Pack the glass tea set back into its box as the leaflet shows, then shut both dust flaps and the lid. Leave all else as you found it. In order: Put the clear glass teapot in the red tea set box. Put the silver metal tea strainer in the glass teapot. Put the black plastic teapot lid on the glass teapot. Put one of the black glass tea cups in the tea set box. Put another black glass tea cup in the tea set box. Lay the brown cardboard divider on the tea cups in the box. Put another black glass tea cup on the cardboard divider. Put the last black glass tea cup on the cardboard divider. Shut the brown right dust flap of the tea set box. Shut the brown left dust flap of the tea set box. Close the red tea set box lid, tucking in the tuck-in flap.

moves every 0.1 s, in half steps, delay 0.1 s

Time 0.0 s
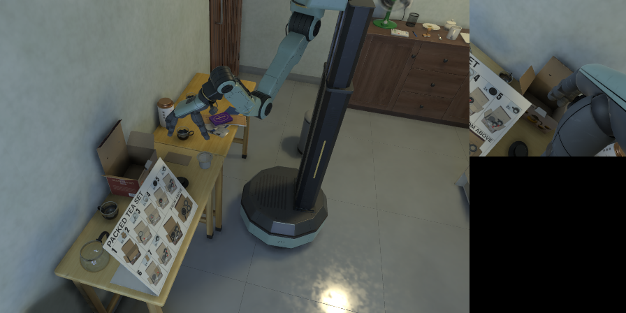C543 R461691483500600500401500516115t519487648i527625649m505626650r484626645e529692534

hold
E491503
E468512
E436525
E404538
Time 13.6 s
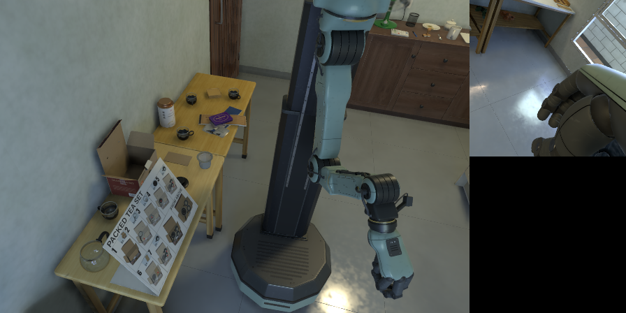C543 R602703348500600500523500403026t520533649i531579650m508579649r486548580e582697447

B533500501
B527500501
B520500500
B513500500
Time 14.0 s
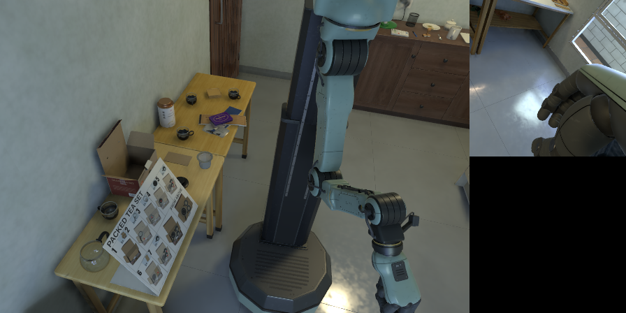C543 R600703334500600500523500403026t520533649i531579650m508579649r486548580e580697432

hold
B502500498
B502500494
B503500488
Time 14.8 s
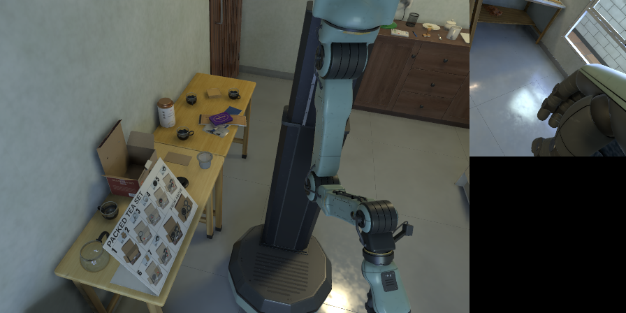C543 R590703328500600500517500402026t520533649i531579650m508579649r486548580e576697427

B512500465
B514499461
B515499456
B517499454
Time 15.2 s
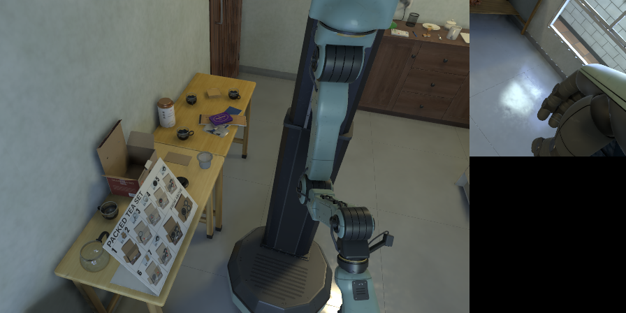C543 R571703322500600500506500400026t520533649i531579650m508579649r486548580e569697422

B518499450
R498500501 B519499446
B520499444
B522499441
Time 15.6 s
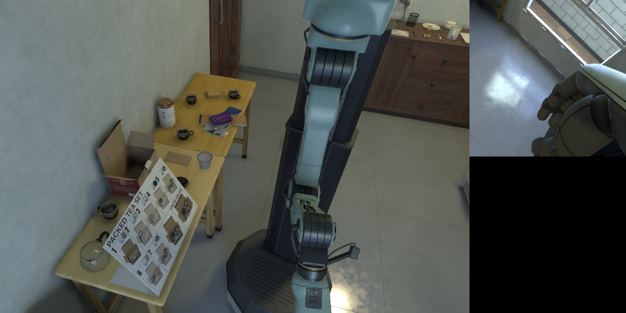C543 R544703318500600500490500401026t520533649i531579650m508579649r486548580e558697416

R499500499 B522499438
B523498436
B523498434
B524498434
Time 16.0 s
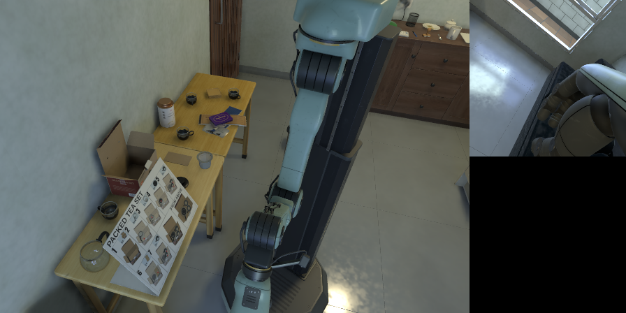C543 R509703318500600500470500404026t520533649i531579650m508579649r486548580e544697412

B524498434
B524498433
B524498433
R499500502 B525498433
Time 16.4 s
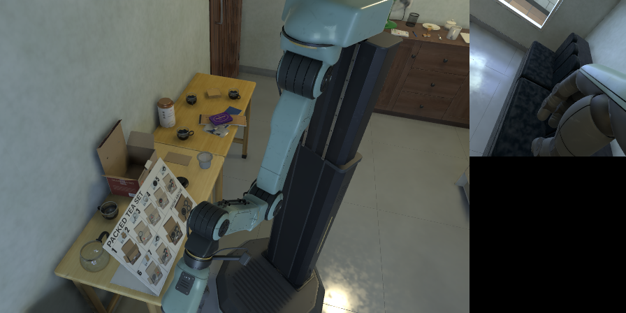C543 R474703326500600500451500413026t520533649i531579650m508579649r486548580e527697410

B525498433
B524498433
B523498434
B523498437
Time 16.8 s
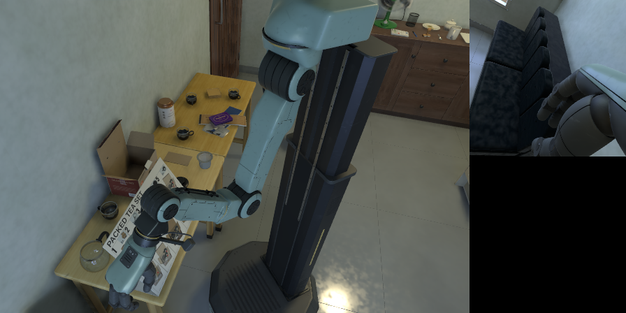C543 R440703341500600500434500425026t520533649i531579650m508579649r486548580e510697412

B522498439
B521498441
B520498443
B520499446
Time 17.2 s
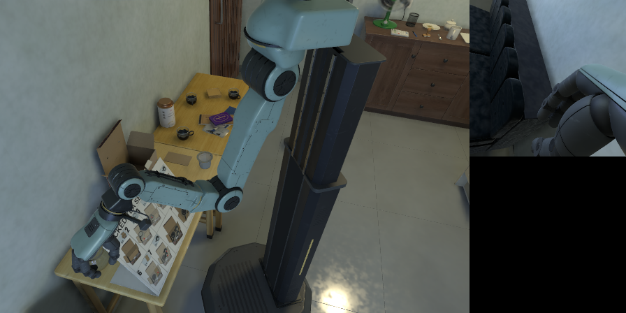C543 R413703361500600500420500439026t520533649i531579650m508579649r486548580e495697417

B518499449
B517499451
R502498500 B516499455
B514499459
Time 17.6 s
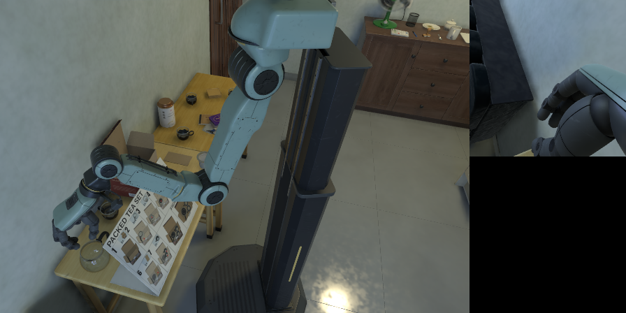C543 R394703380500600500412500453026t520533649i531579650m508579649r486548580e484697424

B513499463
R501500498 B511499467
B510499472
B508499476
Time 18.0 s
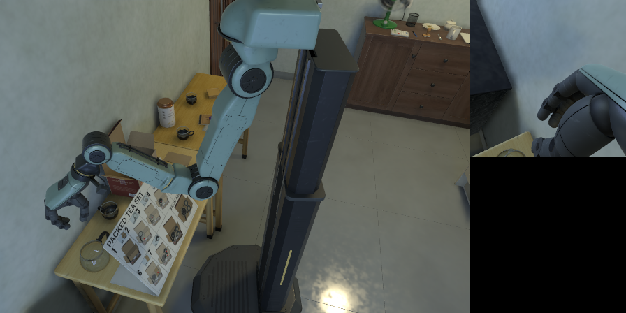C543 R383703395500600500407500463026t520533649i531579650m508579649r486548580e477697429

B506499482
R502500499 B504499486
B503499490
hold
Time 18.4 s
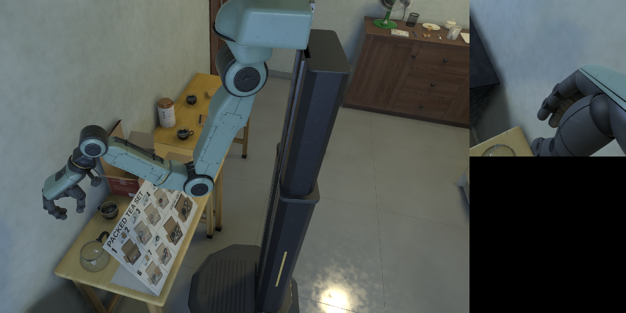C543 R379703403500600500405500467026t520533649i531579650m508579649r486548580e473697432

hold
hold
R499512503500488500500 B500500500
R498528505503474501500
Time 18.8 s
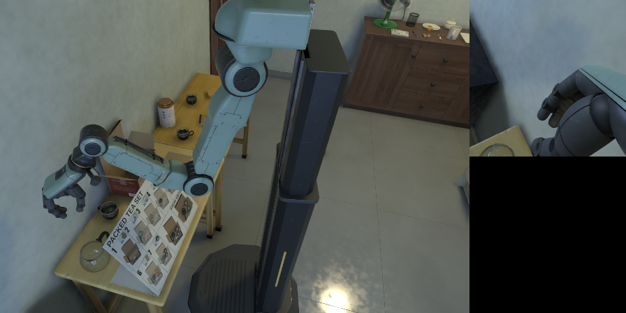C543 R379703403500600500406500466026t520533649i531579650m508579649r486548580e473697432

R496540510503464501500
R494546513503458501500
R494550513501454502500
R496552510501452504500
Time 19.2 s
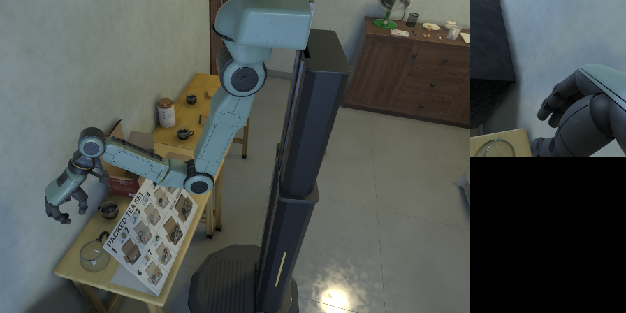C543 R377713405499600502420500440026t520533649i531579650m508579649r486548580e474698435

R496552510501452504500
R494552513501452504500
R494550513501452504500
R494550513501452504500
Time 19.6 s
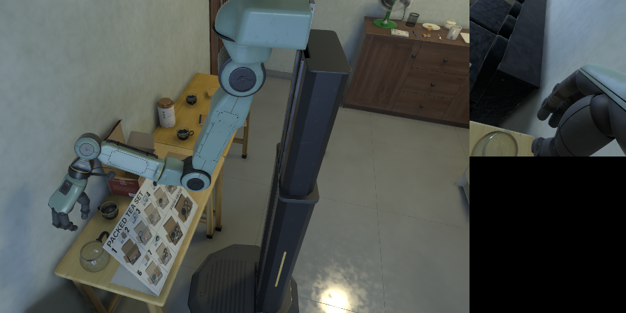C543 R376725408495600502448500415026t520533649i531579650m508579649r486548580e472697438

R494552513501452504500
R494552513501452504500
R494550513501452504500
R494550513501452504500
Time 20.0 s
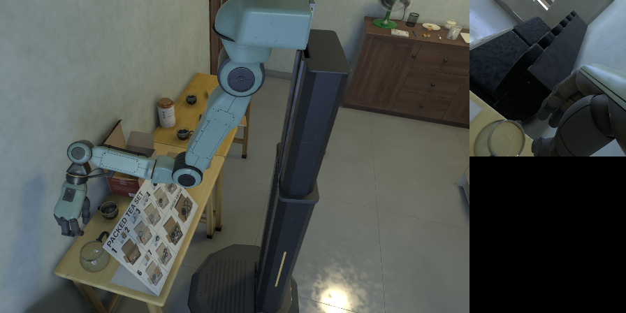C543 R375737411492600501483500401026t520533649i531579650m508579649r486548580e465695440

R496552512501452502500
R494550513499454503500
R494546513500456504500
R496540510500462504500
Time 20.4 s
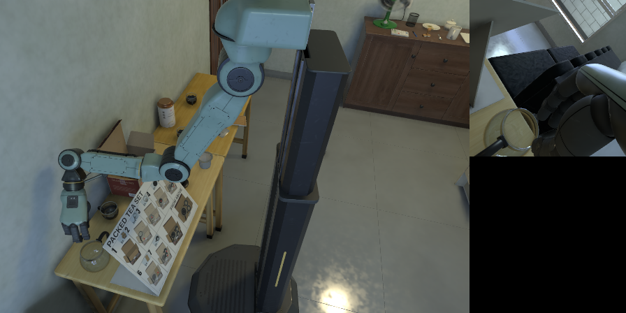C543 R374748413490599497520499402026t520533649i531579650m508579649r486548580e455690441

R497530508501472502500
R498518505501480502500
R501508502
R501502502
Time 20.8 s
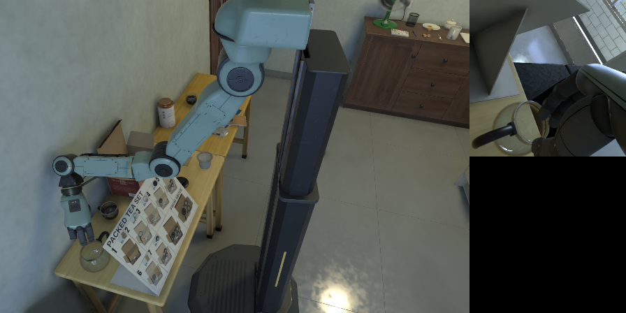C543 R373754415489599495539500408026t520533649i531579650m508579649r486548580e448685441

hold
R500500500
R500504500
R500520500501500497500
R498538501
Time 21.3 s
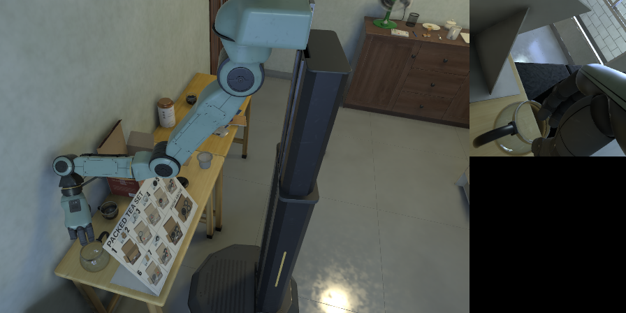C543 R373755415489599495539500408026t520533649i531579650m508579649r486548580e448685441

R498546501501500497500
R498544501
R498536501
R501528502
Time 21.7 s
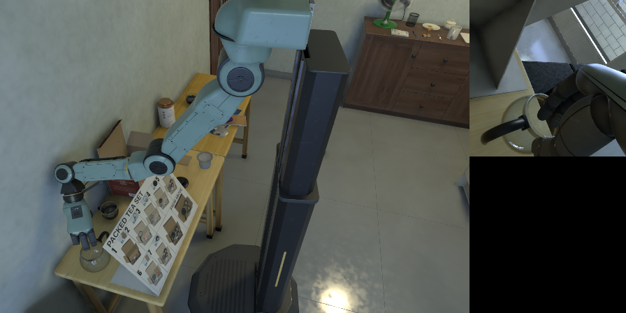C543 R373764415491599496539500408026t520533649i531579650m508579649r486548580e443682441

R500514500
hold
R500500500
Rt500502500i500497500m500499501
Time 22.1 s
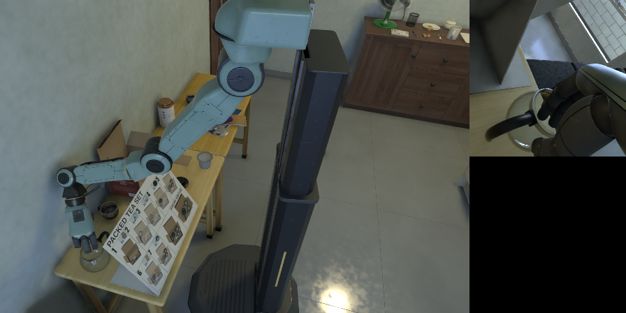C543 R373768415491599496539500408026t520533649i531579650m508579649r486548580e442681441

Rt500506500i500494500m500496501
Ri500493500m500495500
Rt499505500i500493500m500494500
Rt499505500i500493500m500494500
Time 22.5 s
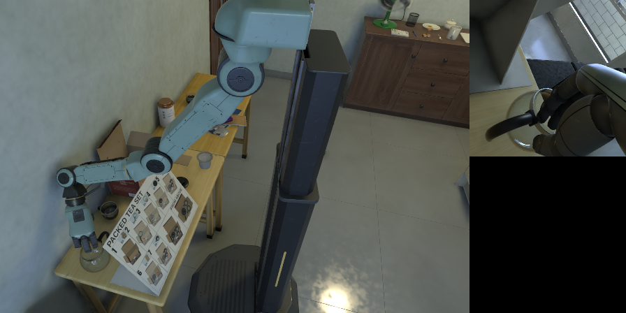C543 R373768415491599496539500408016t520539649i531572650m508575650r486548580e442681441

Rt500505500i500493500m500494500
Rt500505499i500493499m500494499
Rt500505500i500498499m500494500
Rt500501500m500495500
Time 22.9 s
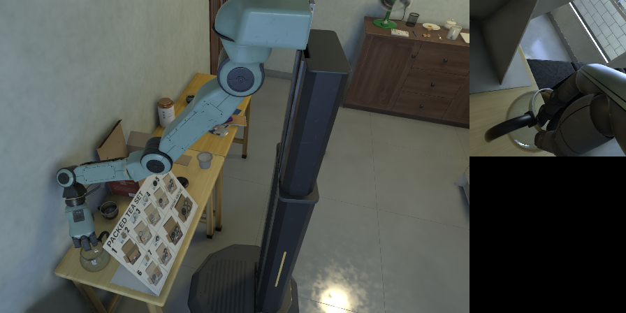C543 R373768415491599496539500408003t519544649i531565651m508567650r486548580e442681441

Rt501505499i499496499m500498499
Rt502514495i498491498m499495496r500500497
Rt502519492i497489496m499493495r500500496
hold
